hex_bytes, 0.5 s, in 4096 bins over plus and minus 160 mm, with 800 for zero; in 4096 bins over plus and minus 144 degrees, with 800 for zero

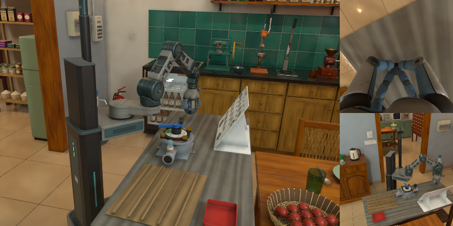R 160 648 1859, 0 100 0, 16 0 -99, 23, tips 0 -21 156, 20 0 156, 0 21 157, -22 0 156. Base. Camera 705, 1 34 94, 100 -3 0

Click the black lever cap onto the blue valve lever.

74C9C45DB800800800F25800800800800800800800800800800800800800800800
